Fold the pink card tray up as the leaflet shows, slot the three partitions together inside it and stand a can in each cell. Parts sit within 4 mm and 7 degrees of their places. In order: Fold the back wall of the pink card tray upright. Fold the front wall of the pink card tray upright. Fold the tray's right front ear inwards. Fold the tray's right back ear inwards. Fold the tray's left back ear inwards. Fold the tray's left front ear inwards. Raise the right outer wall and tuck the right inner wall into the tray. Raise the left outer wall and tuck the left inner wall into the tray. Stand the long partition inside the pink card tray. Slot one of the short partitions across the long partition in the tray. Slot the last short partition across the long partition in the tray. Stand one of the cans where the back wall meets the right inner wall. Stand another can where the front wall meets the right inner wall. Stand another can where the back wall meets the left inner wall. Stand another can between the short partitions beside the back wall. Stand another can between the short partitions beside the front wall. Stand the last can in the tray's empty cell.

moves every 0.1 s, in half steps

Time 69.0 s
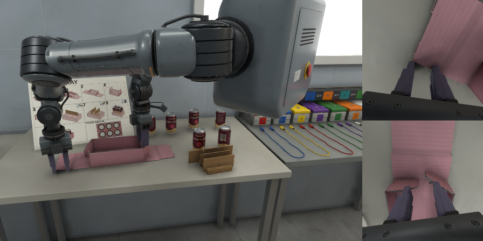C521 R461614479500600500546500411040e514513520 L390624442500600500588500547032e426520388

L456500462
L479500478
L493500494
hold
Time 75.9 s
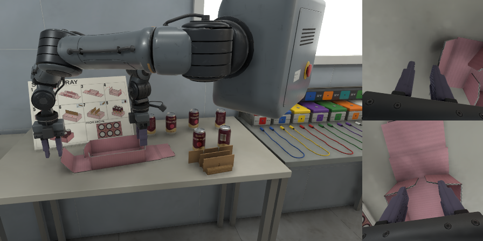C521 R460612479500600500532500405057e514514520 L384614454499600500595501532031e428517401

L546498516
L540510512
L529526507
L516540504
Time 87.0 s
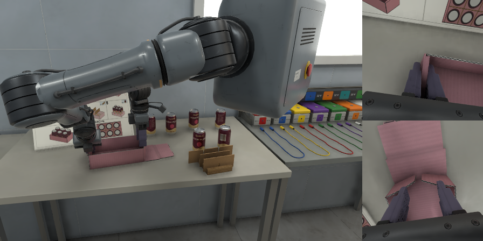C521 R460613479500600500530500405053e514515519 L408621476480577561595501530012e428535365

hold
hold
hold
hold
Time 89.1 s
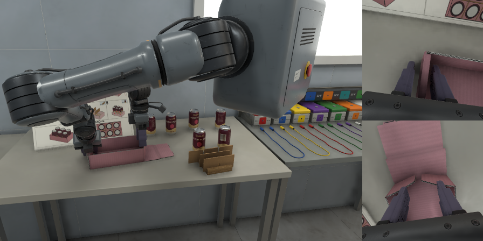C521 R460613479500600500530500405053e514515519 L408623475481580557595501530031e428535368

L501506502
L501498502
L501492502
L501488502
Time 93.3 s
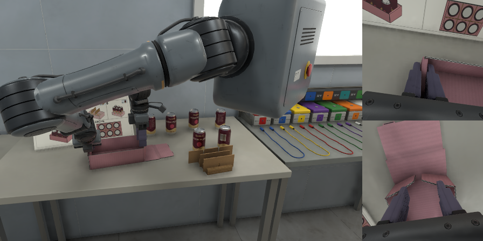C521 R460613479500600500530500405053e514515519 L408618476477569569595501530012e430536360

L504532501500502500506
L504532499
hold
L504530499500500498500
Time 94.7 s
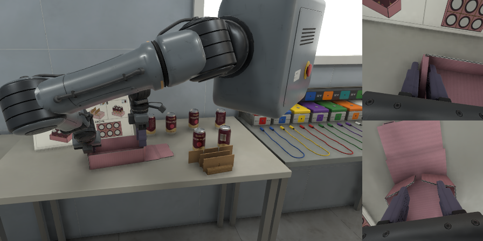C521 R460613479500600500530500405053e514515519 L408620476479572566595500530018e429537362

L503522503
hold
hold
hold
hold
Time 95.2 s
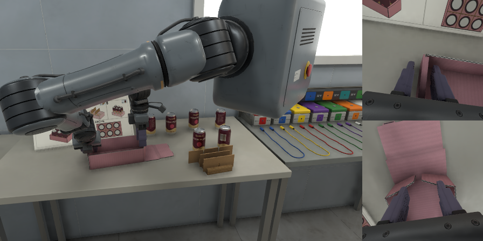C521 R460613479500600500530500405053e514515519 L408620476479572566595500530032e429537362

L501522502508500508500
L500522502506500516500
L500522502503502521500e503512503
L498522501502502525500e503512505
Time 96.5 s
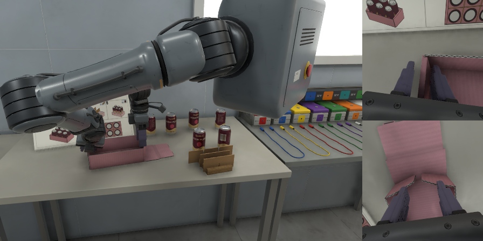C521 R460613479500600500530500405053e514515519 L406619476462569562592527527033e429536363

L500506500505500514500
L498506500504500516500
L496508499504498516500
L496516499503498511500
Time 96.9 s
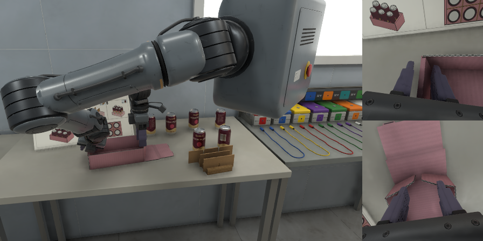C521 R460613479500600500530500405053e514515519 L406618476457566561590535526033e429537364

L496522499
L496528499506498501500
L497532497506496500500
hold
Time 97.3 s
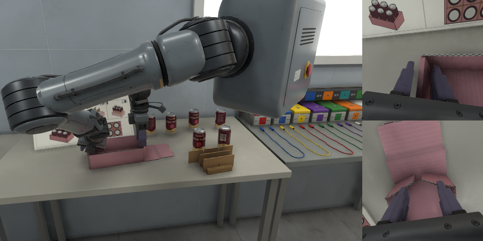C521 R460613479500600500530500405053e514515519 L406619476457567561590534526033e429537364

hold
L498528500
hold
L498528500
L500528500512498495500
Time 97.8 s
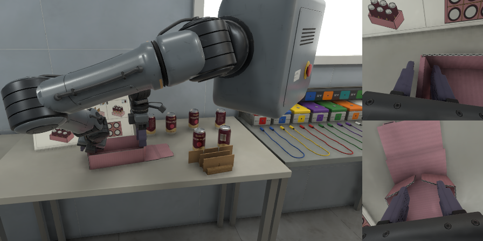C521 R460613479500600500530500405053e514515519 L406619476458567561591534526033e429537364

L502528500514498487500
L502524500514498485500
L504518501516500485500
L504508501515500489500
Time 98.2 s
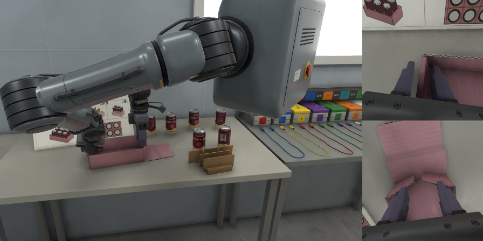C521 R460613479500600500530500405053e514515519 L407619476465570562594521528032e429536363

L502500500512500493500
L500492500511500497500
L500486500
L500490500
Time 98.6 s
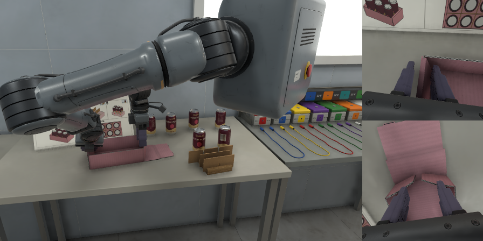C521 R460613479500600500530500405053e514515519 L407618476468569565594516530033e429536361

hold
hold
hold
L498504500500498492497
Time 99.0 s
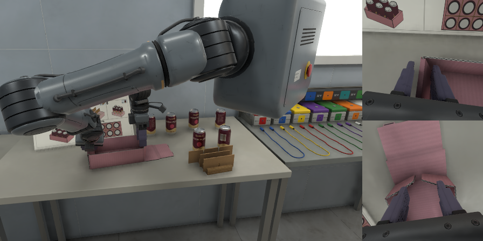C521 R460613479500600500530500405053e514515519 L407617476468568566594516530033e429536361

L500510498500498484500
L500512498499496481500
L502512499498496483500
L502506500499498489497
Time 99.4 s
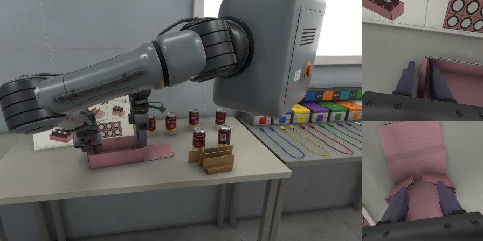C521 R460613479500600500530500405053e514515519 L407619476475572565595504532030e429536362

hold
L500502500500500500497
L500502500
L500502500502500500497
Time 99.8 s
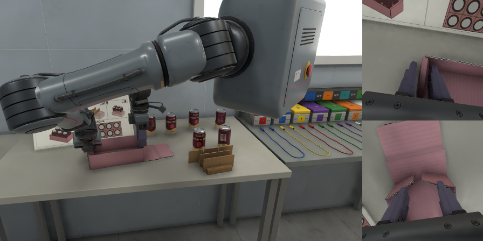C521 R460613479500600500530500405053e514515519 L407619476476573565595502532024e429536362

hold
L500502500500500502497
hold
L500502500500500500497
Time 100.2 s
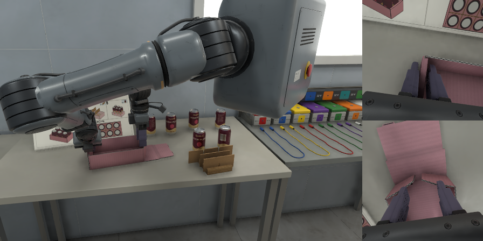C521 R460613479500600499530499405053e514515519 L407619476476572565595503532018e429536362

hold
L500502500502500500497
L500502500502500500493
L500502500
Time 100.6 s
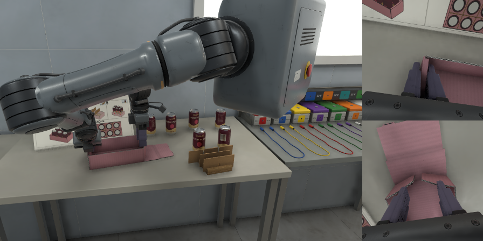C521 R460613479500600499530499405053e514515519 L407619476476572565595502532013e429536362

L498504500
L498504500500500500495
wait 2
L498506500500500502506
L498508500
L498514500
L498520500
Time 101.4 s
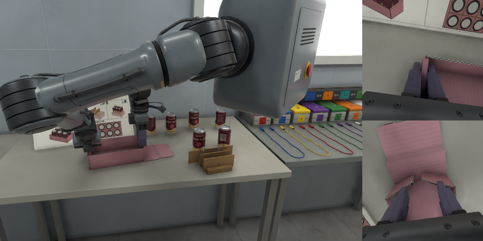C521 R460613479500600500530500405053e514515519 L407619476476572565595502532013e429536362

L499526498
L499530498
L499532498502500500506
L499530498
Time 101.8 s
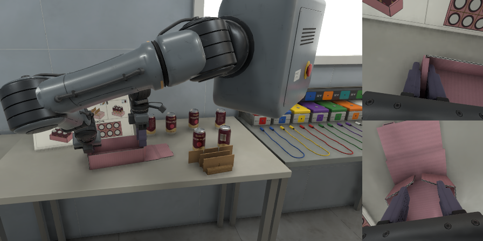C521 R460613479500600499530499405053e514515519 L407620476477573564595502532014e429536363

L499528498
hold
hold
hold
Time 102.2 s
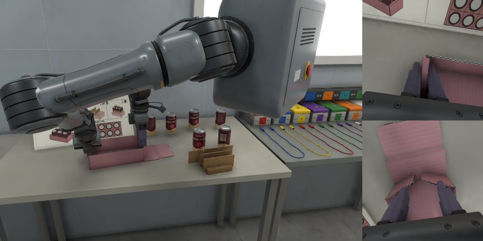C521 R460613479500600499530499405053e514515519 L407621476477574564595502532014e429536363

hold
L498528500503500503490
hold
L498526500
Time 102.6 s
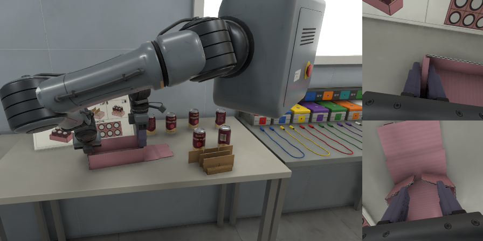C521 R460613479500600499530499405053e514515519 L407621476477574563595502532014e429536363

hold
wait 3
L498526500505500503518
hold
hold
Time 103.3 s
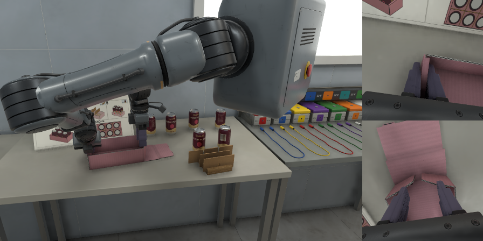C521 R460613479500600499530499405053e514515519 L407621476478574563595502532014e429536363

hold
hold
hold
hold
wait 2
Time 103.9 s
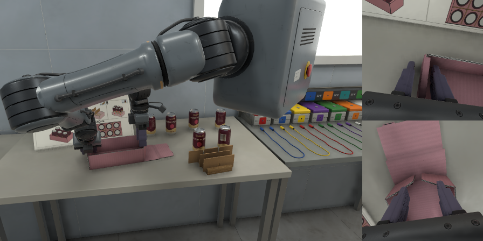C521 R460613479500600499530499405053e514515519 L407621476477575562595503532031e429536364

hold
L498520500507502512500
L496520499503502519500
L496520499502502523500
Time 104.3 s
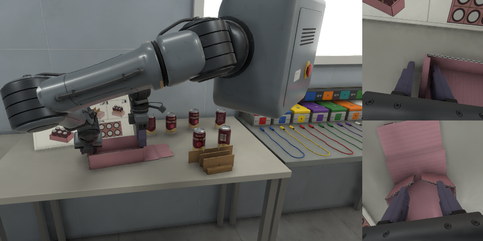C521 R460613479500600499530499405053e514515519 L406621475470575560594512532031e429536364

L496520499502502523500
L498520500
L502520500507502506500
hold
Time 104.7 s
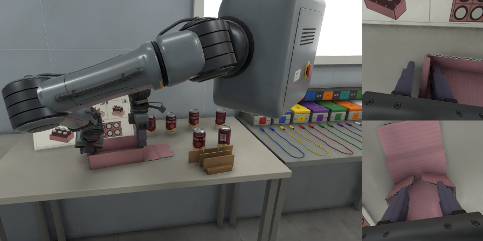C521 R460613479500600499530499405053e514515519 L405621475465574558593520532031e429537365

hold
L504512501510502500500
L504502501511502499500
L504494501511502497500e500496490
L504488501510502494500
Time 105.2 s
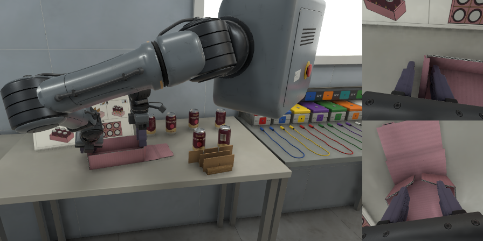C521 R460613479500600499530499405053e514515519 L406620475467573560593517532031e429536364

L502488500
L500490502
hold
hold
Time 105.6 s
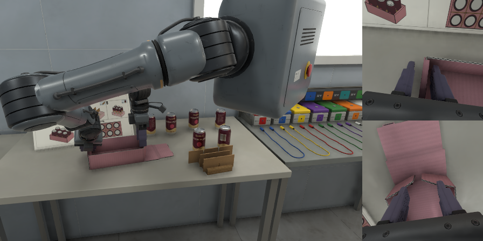C521 R460613479500600499530499405053e514515519 L406618475468572562594514532031e429535363

hold
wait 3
L502502499
hold
hold
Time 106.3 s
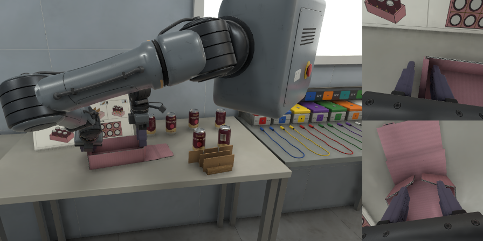C521 R460613479500600499530499405053e514515519 L406618475468572562594514532031e429535363

hold
R502500500 L504504501502500492489
R502496500 L506508501506500485469
R500490500 L504510501506500483500
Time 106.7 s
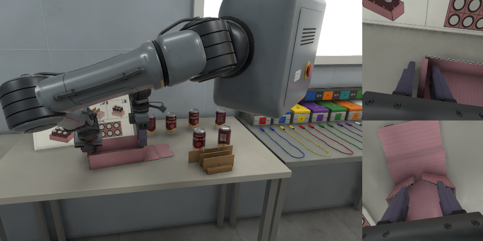C521 R461613479500600500530500405053e514515520 L407619475473572564594507532022e429536362

R498486500 L504510501506500485500
R498488500 L504506501502500490500
R500492500 L502508500501500496500
R499496498 L499508498
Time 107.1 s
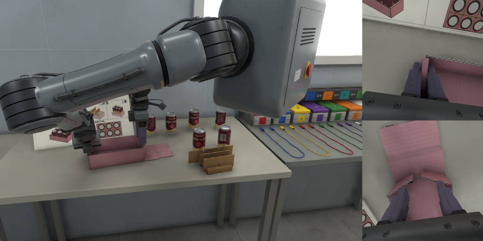C521 R460610479500600500530500405053e514513520 L407620476478572566595500532013e429536362

R493500496 L493508494
R486500490 L486508490
R483500487 L481508487
R483500487 L479508484
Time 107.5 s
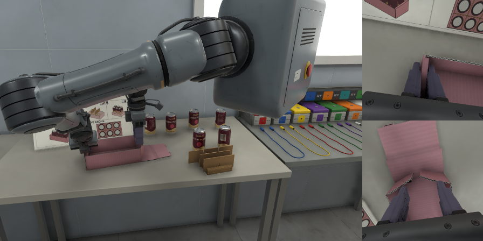C521 R457610477500600500530500405053e512513517 L404620474478572566595500532013e429536361

R484502490 L481508485
R489502493 L488514489
R497500497 L498520493
hold
L501522494
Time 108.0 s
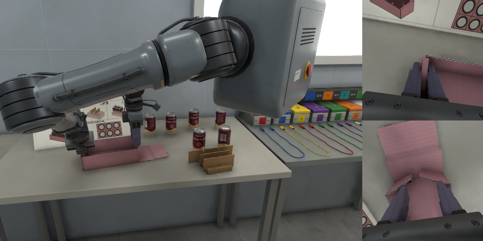C521 R455610476500600500530500405053e511514514 L402620473478572566595500532013e429535361

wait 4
R502502499
hold
hold
hold
R515502514500496500471
R530504530500494500500e516490535
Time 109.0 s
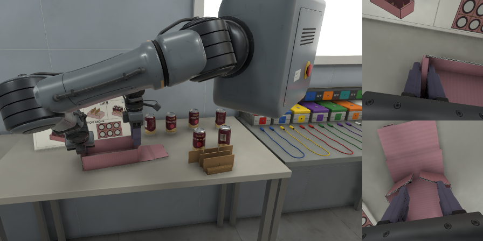C521 R456610476500600500531500405053e512514516 L402620473478572566595500532013e429535361

R540512531
R541522518
R529534507
R510540500
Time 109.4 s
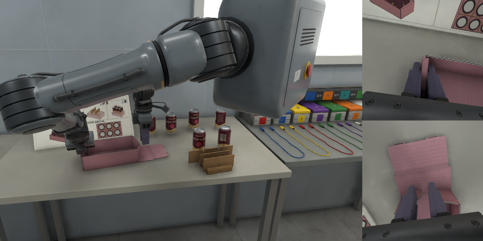C521 R463615481500600500532500405024e516515522 L402620473478572566595500532013e429535360

R487534493
R470522488500500500504
R458512485 L501522494
R451504483500500500528
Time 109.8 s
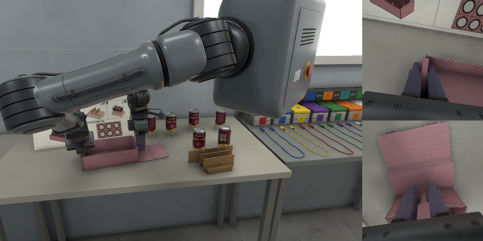C521 R458620479500600500532500405024e512519516 L402620473478572566595500532013e429535360

R451500482
R457500483500500500540
R470500488500500500535
R479500493
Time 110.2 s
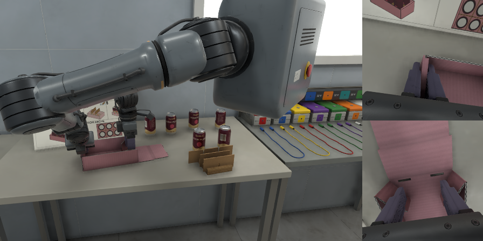C521 R448620476500600500532500405073e507520506 L402620473478572566595500532013e429536361

R489500495
hold
hold
R500502498500500500490
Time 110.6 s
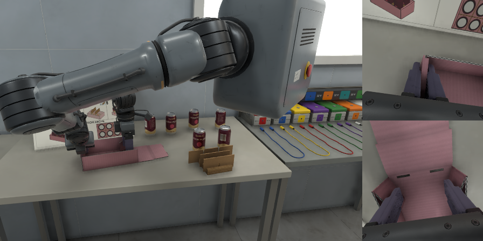C521 R447620476500600500532500405078e507520505 L402620473478572566595500532013e429536360

R502502500500500500490
R506500501500500500460
R516500504500500500490
R527502507500500500490
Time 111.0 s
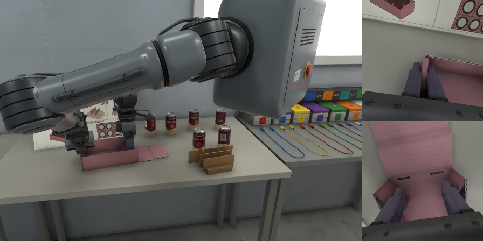C521 R449620476500600500533500405060e507520506 L402620473478572566595500532013e429536360

R544502515500500500465e520490544
R555500518
R562502524
R561500519
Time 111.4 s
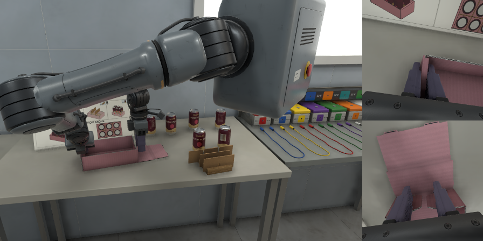C521 R460620480500600500533500405034e513519517 L402620473478572566595500532013e429535360

R548498514
R531498510500492500500
R516500504500456500500
R506502501500418500500e491472494
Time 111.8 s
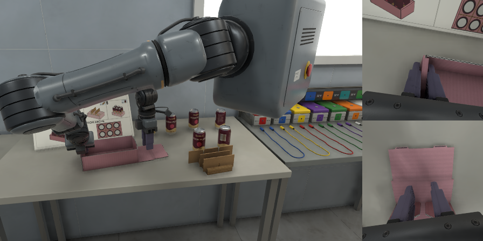C521 R466620482500600500553500415032e517517524 L402620473478572566595500532013e429535361

R502500499500402500500
R502500500500398500500
R502502499500398500500e489466485
R500500498500398500500
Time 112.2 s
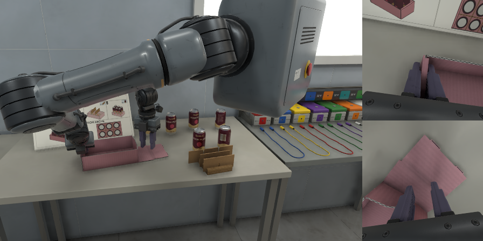C521 R466620482500600500597500477032e515510521 L402620473478572566595500532013e429535361

R500500500502398500500
R508502500502404500500
R531506508500440500500
R557512518e523488533
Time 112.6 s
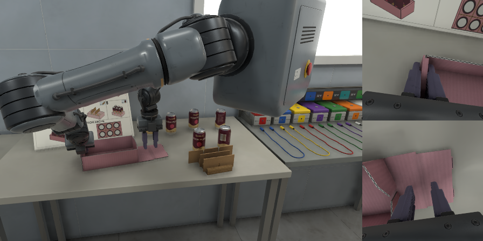C521 R470621484500600500595500533032e514504519 L402620473478572566595500532013e429535361

R581516529e534492546
R592518529e548508562
R582516527e554532565
R561512519e547536553
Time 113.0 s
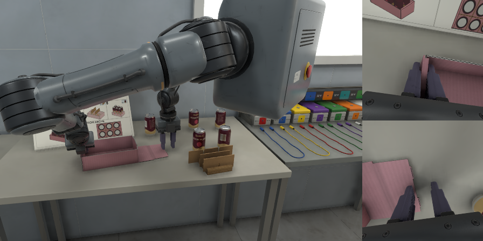C521 R486624489499600500595501532032e524506532 L402620473478572566595500532013e429536360

R532506510e526524527
R512504503
hold
hold
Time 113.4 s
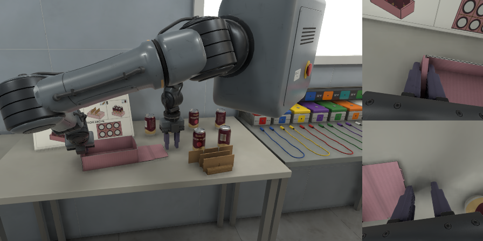C521 R490625491500600500595500532032e527509536 L402620473478572566595500532013e429535361

R500512500
R500522500
R493516496
R485502492
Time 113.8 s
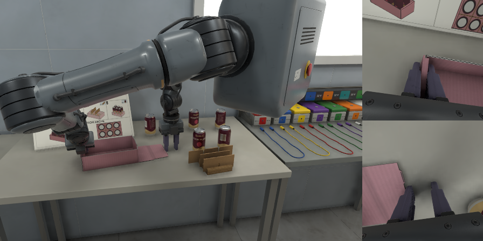C521 R489627490500600500595500532033e526511535 L402620473478572566595500532013e429535361

R485496492
R493486494
R491476496
R489472495
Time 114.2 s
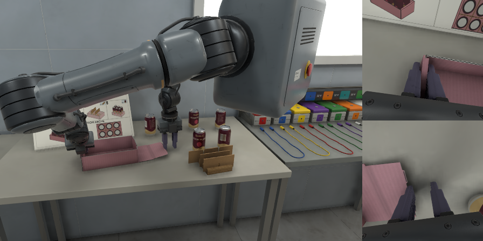C521 R488624490501600500595499532031e526510534 L402620473478572566595500532013e429535361

R485470494
R482468491
R474468489
R468472486500498502500
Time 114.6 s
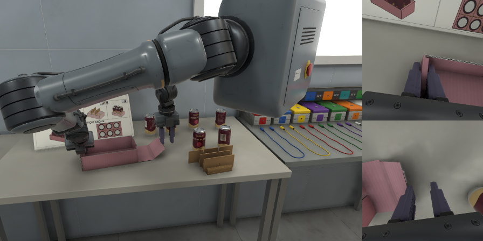C521 R485617489501600500595499532031e525506533 L401620473477572566595500532013e429535361

R463474484
R459480483
R461496484
R467508485
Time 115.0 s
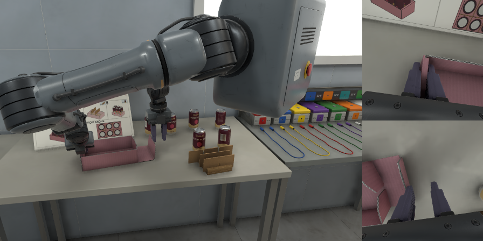C521 R476614486500600500595500532032e521504529 L401620473478572566595500532013e429535361

R476524488
R489538493e485520484
R506548501
R517552504
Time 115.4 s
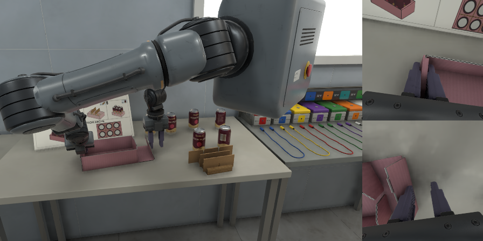C521 R475622485500600500595500533032e519509526 L401620473478572566595500532013e429535361

R516544504
R508530500
R499514498
R493504496500500502500
